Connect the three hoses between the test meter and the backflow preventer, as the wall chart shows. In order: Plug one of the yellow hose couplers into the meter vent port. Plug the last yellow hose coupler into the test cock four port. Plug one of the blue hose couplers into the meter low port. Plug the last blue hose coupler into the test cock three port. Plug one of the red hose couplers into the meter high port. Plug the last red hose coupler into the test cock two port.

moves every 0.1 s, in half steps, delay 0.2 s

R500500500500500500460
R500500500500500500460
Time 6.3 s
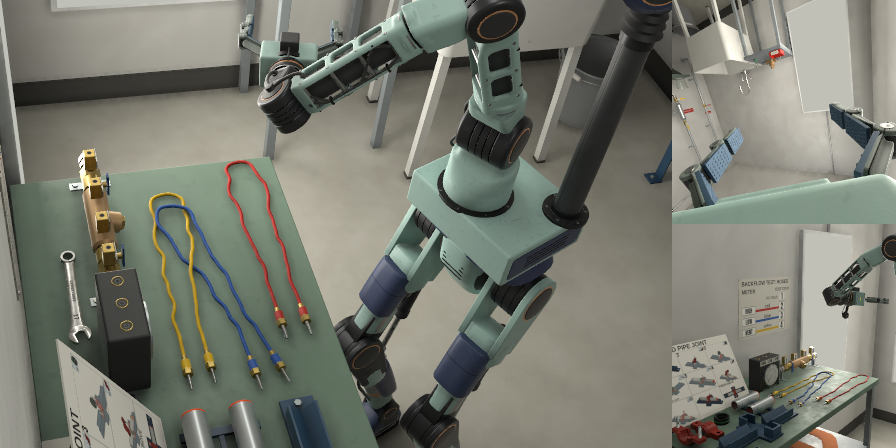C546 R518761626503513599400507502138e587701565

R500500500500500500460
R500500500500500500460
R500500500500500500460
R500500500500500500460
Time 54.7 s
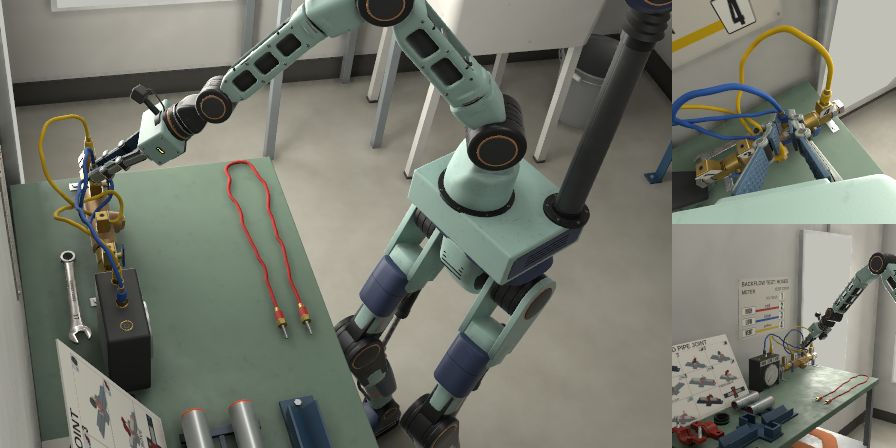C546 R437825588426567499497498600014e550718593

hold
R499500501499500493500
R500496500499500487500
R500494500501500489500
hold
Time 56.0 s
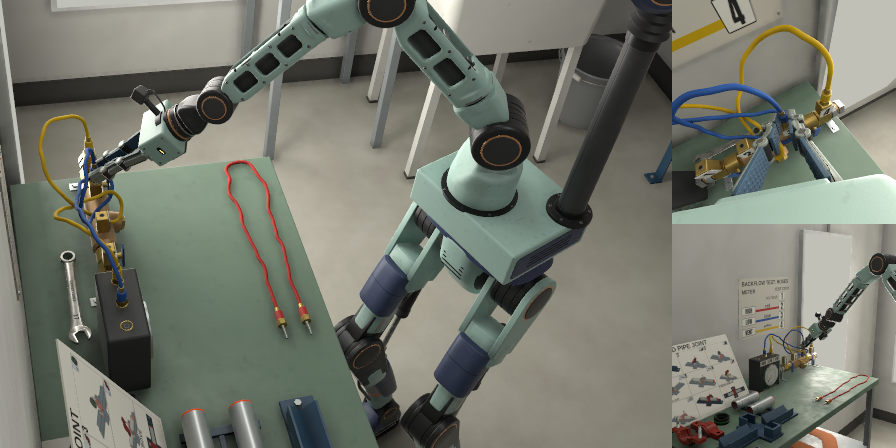C546 R437826588425566499497498600014e548719594

hold
R484516501
hold
hold
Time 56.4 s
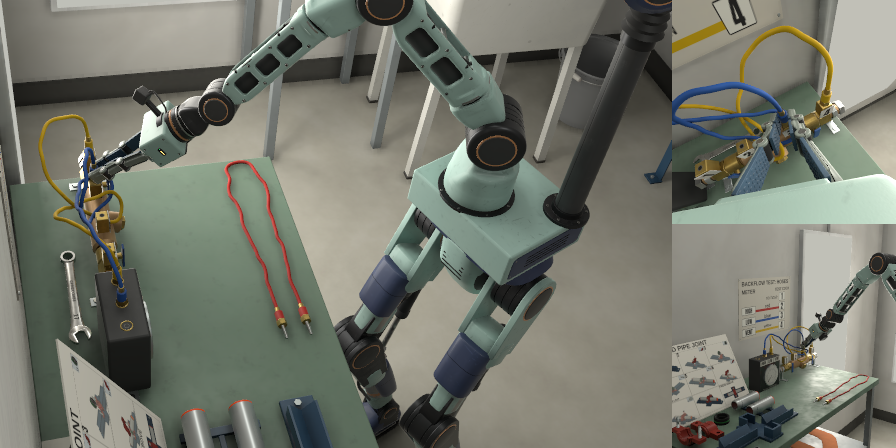C546 R437826588425566499497498600014e550718593

R487514501
R489514499
R492512500
hold
R494510500
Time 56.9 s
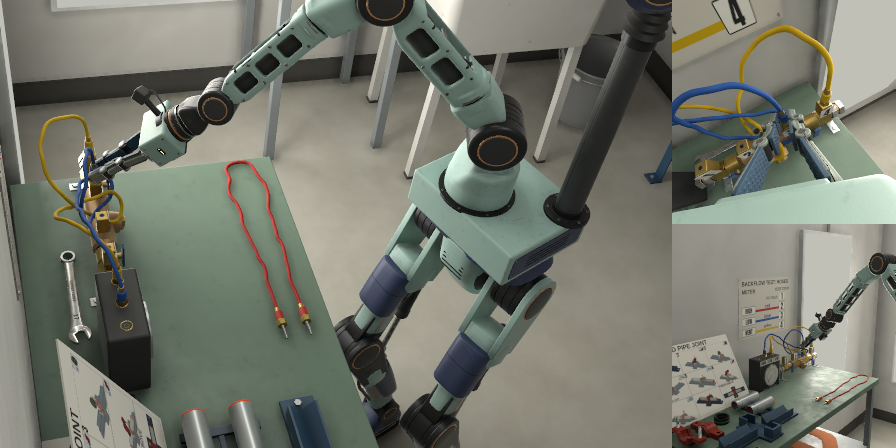C546 R437826588425566499497498600014e550718593

hold
R497508500
R499506501
R499504501
hold
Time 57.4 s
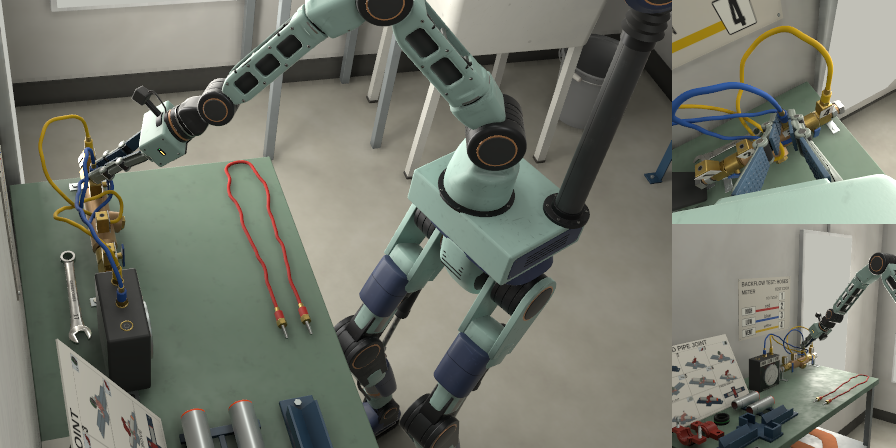C546 R437826588425566499497498600014e550718593

R499504501500500497500
R499502501501500489500
R500498500499500482500
hold
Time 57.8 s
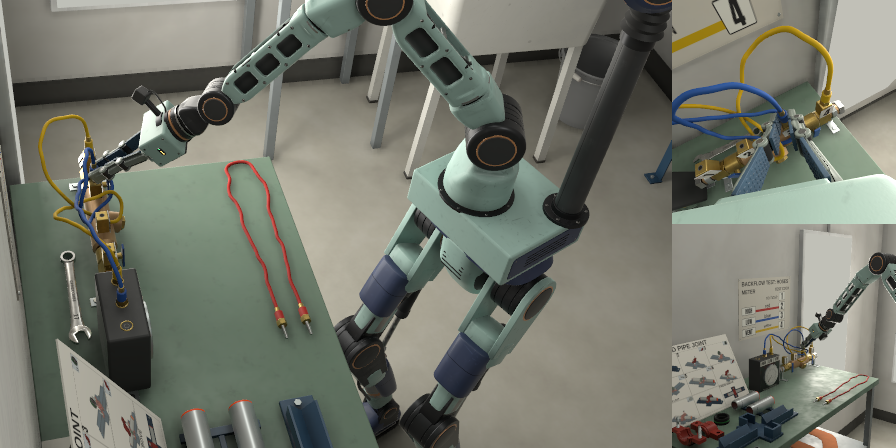C546 R437825588427568499497498600014e550718592

hold
R501506501
R503532503
R501564504
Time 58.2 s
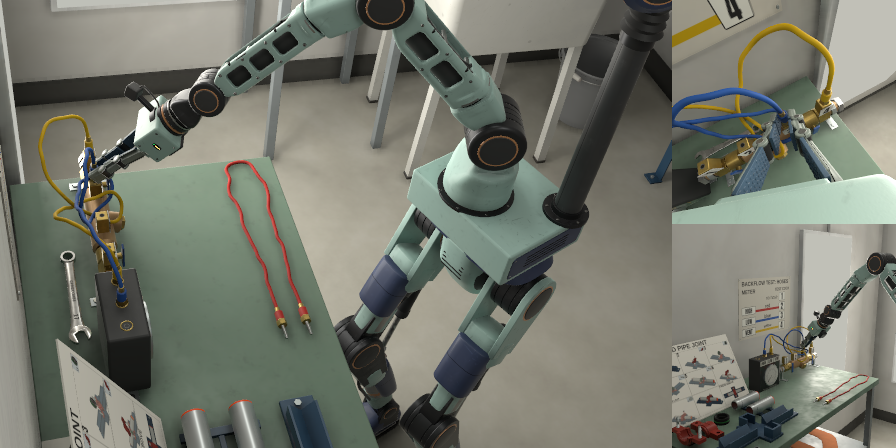C546 R437825588430572499497499600014e550718590

R501594504
R501618504
R487514501500500497500
R484514501499500493500
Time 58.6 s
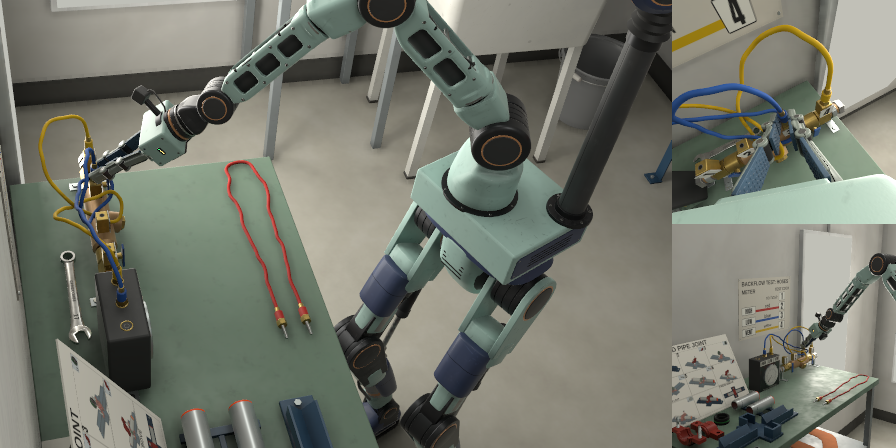C546 R437826588424565499497498600014e548720594

hold
hold
hold
R487516501
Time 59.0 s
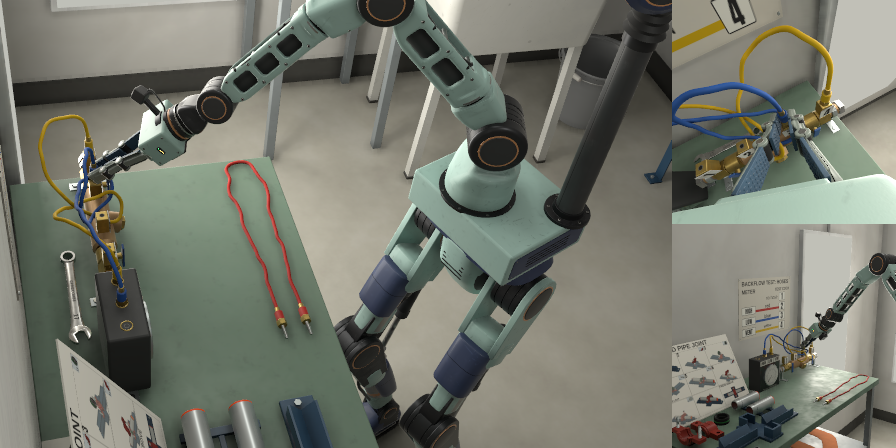C546 R437826588426567498497499600014e550718593

R487514501
R490512501
hold
R493510501
R494508500
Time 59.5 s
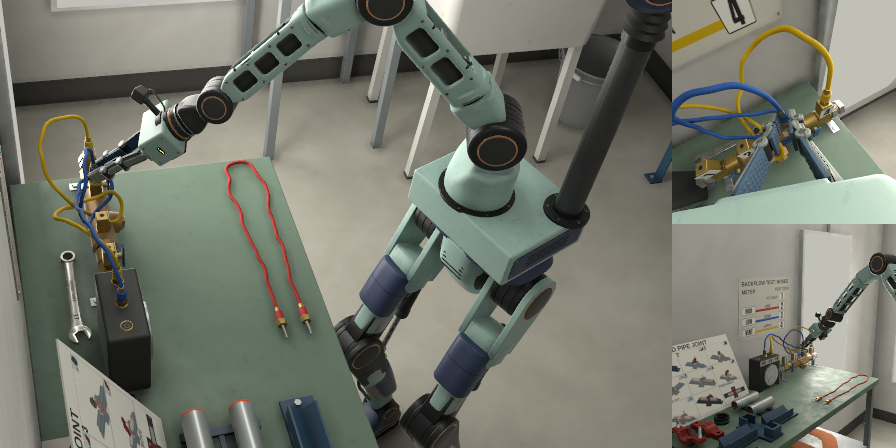C546 R437826588426567498497499600014e550718593

hold
R497506500
R497504500
R499502501
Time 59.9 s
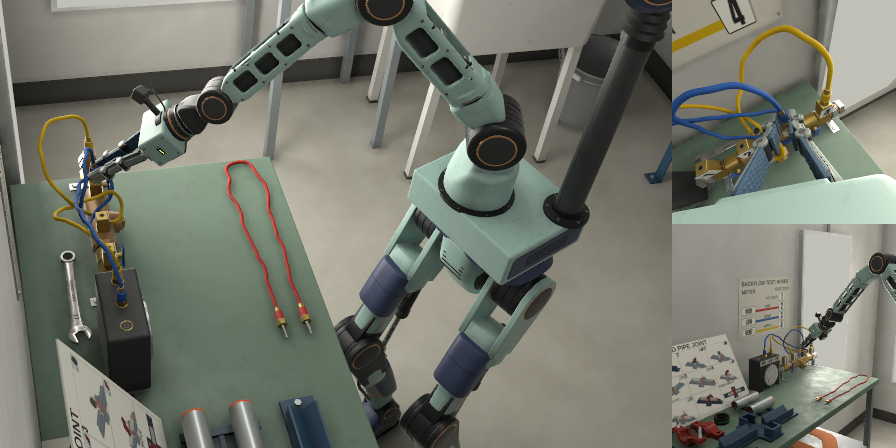C546 R437826588426567499497498600014e550718593

hold
R499502501500500494500
R499498501499500487500
R500496500499502487500
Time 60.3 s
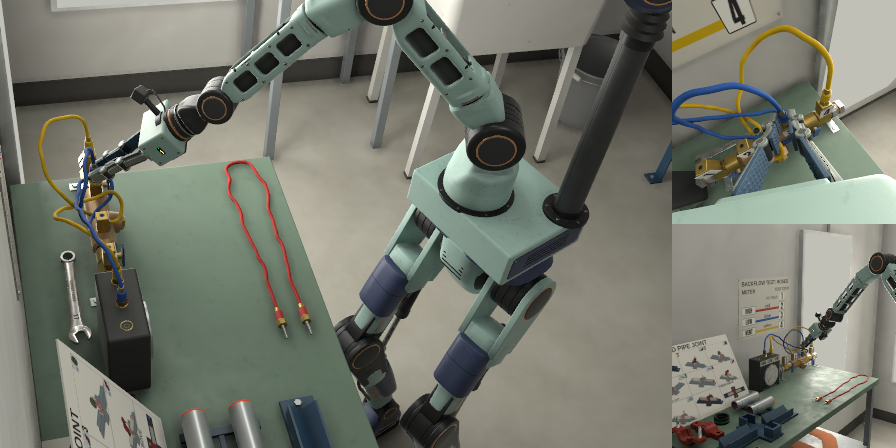C546 R437826588427568499497498600014e550718593

R500496500500502494500
hold
hold
R501478501
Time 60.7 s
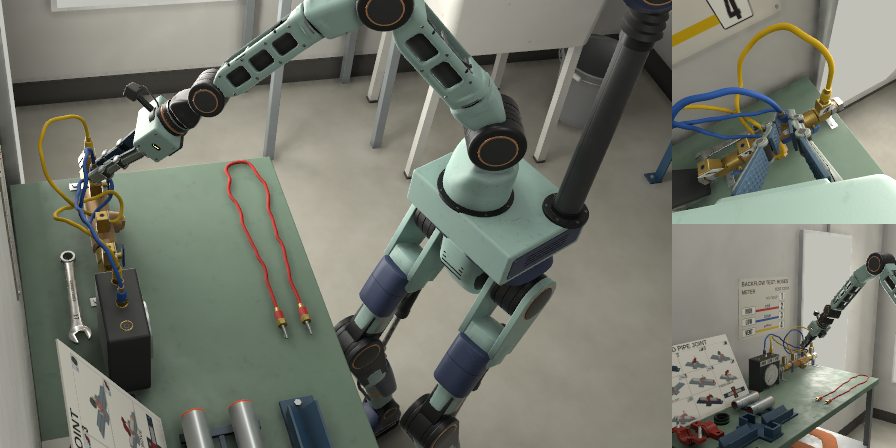C546 R437825588431572499497499600014e551717590

R501456501
R503432503
R506414503
R508436503
R501462501
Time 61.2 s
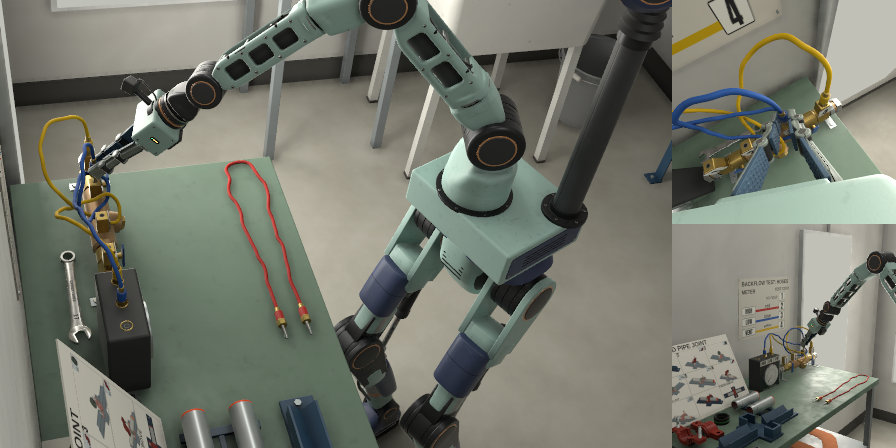C546 R437816588431572499497499600014e556713588

R500478500
hold
hold
R500502500
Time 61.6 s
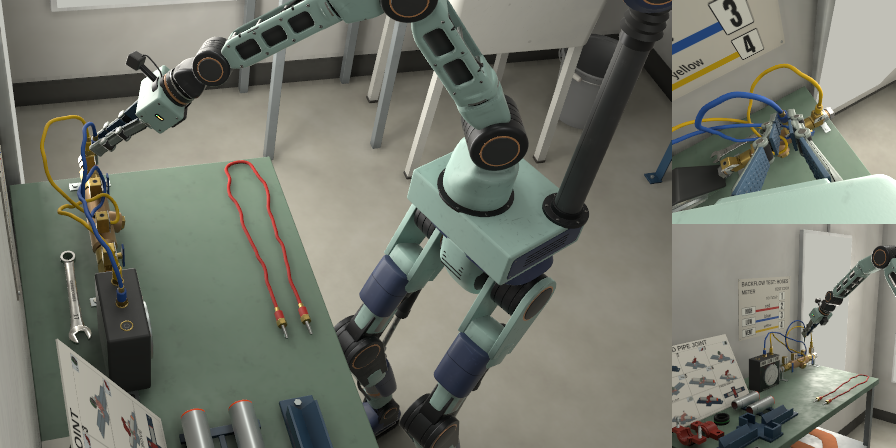C546 R438809589431572499497499600014e559710587

hold
R500502500
R496512498499500499500
R493524495
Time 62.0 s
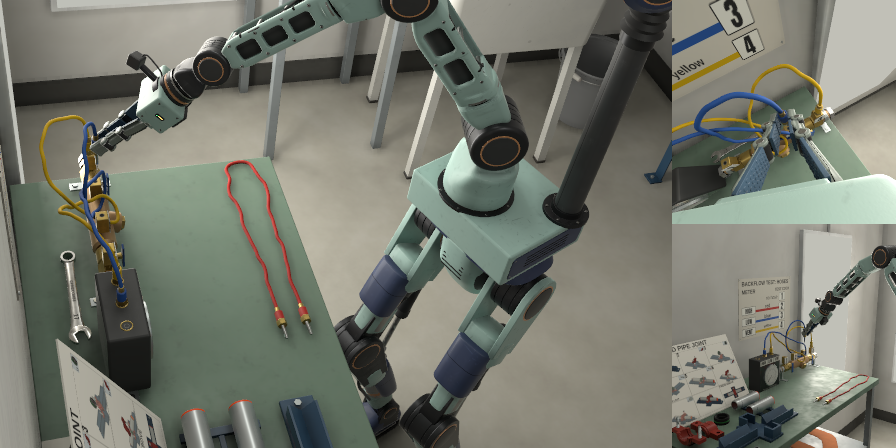C546 R438809589431572499497499600014e559711587

R494534497
R500536497
R503532500
R503526500
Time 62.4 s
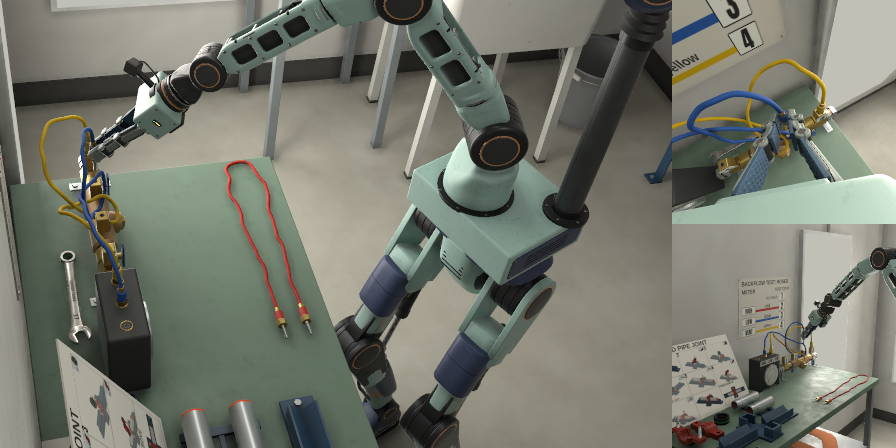C546 R437814588431573499497499600014e556713588

R500520500
R497514500
R497516500
R500518500
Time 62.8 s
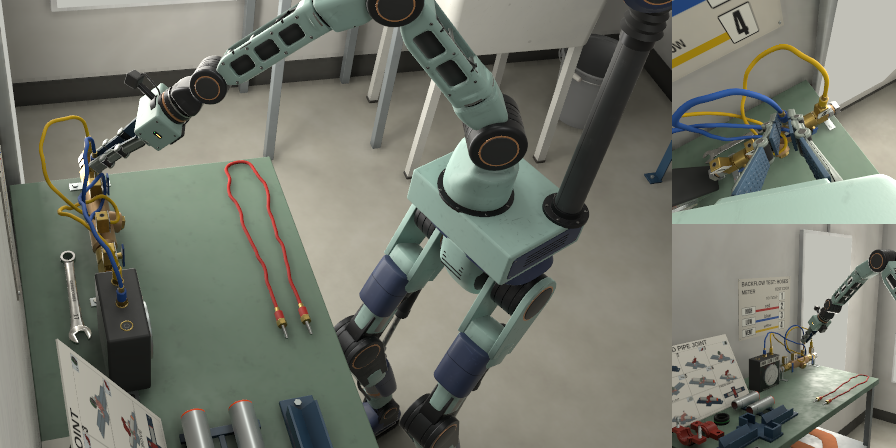C546 R437819588431573499497499600014e553715589

R501520501
R501518501
R500516500500500497500
hold
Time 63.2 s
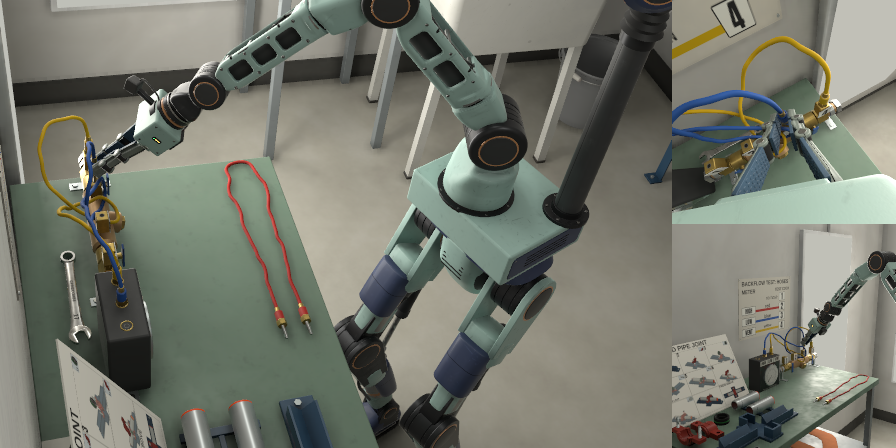C546 R437822588431572499497499600014e552716590

hold
hold
R500524500
R501534501
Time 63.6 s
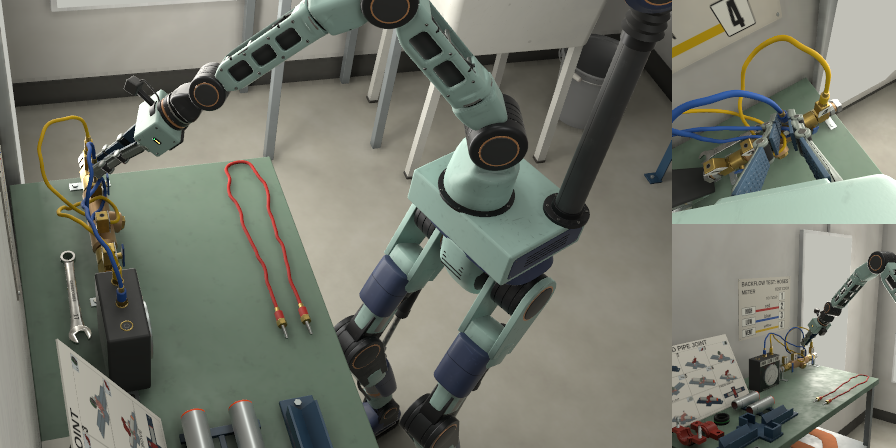C546 R437822588431572499497499600014e552716590

R500528500
hold
hold
R501538501
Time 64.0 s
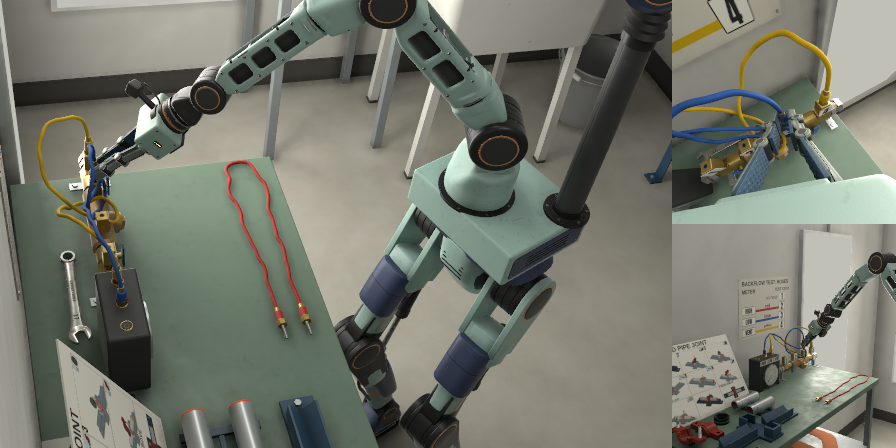C546 R437824588430572499497499600014e551717590

R501554501
R501570501
R501576501
R503568500
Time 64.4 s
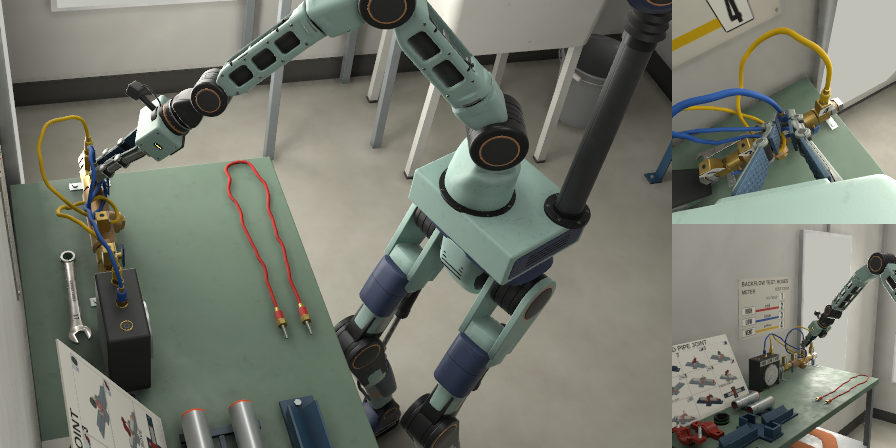C546 R437827588429571498497499600014e549719592

hold
R503568500
R490510501500500497500
hold
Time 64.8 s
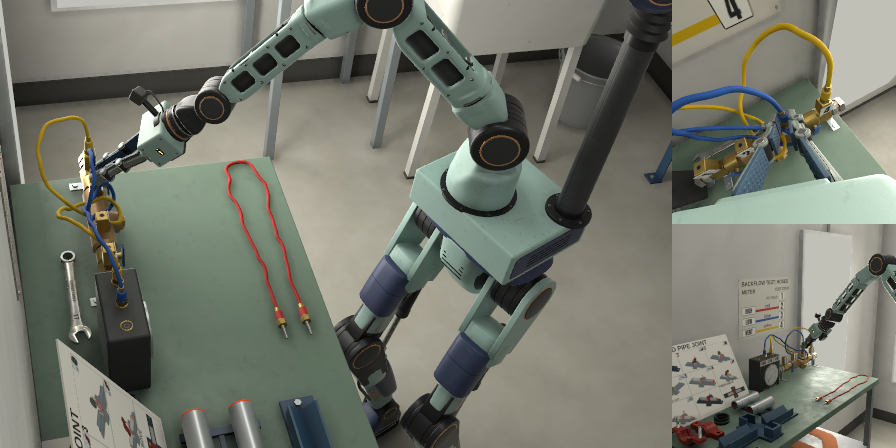C546 R437827588427569498497499600014e549719593

hold
hold
hold
R492508500502502496500
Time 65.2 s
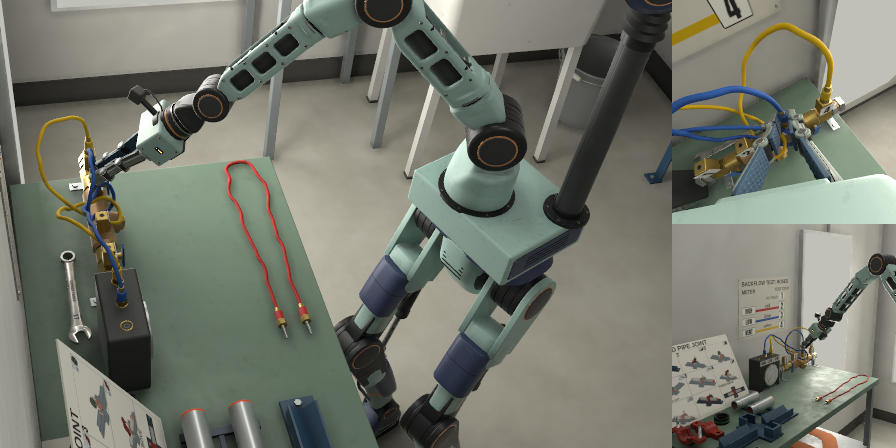C546 R437827588428569498497499600014e549719593

R492504500503502492500
hold
hold
hold
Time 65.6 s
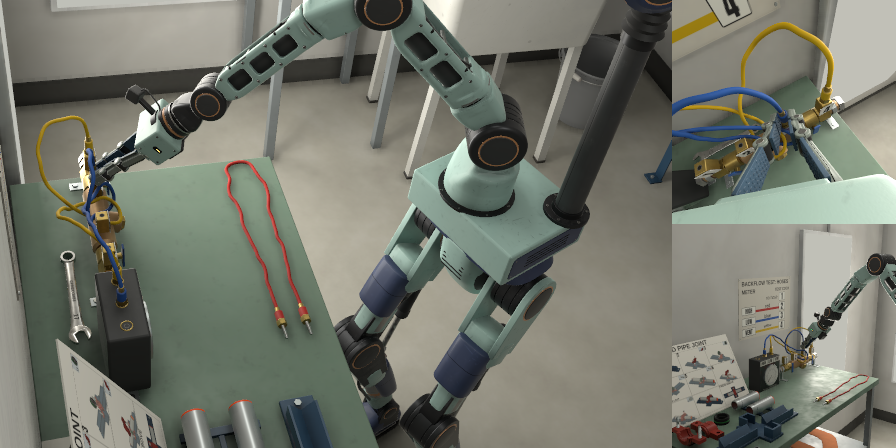C546 R436827588431572499497499600014e550718590

R492508500500500500520
R492510500
R492512500501500501500
hold
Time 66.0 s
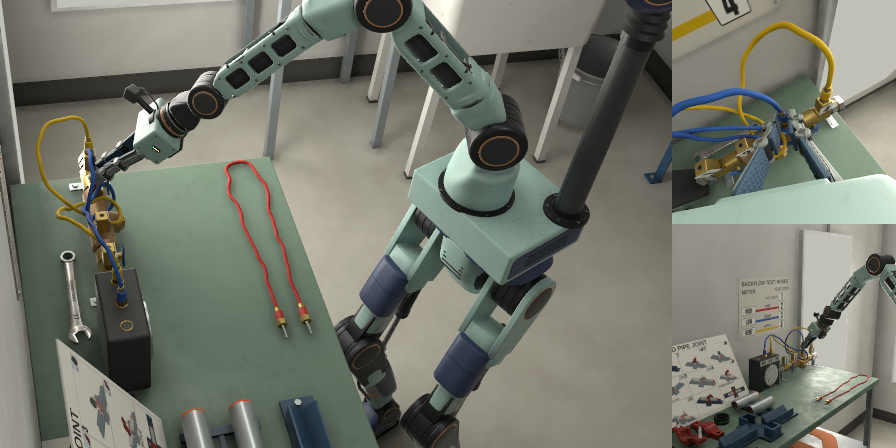C546 R436827588431572499497499600017e549719590

R500500500
hold
hold
hold
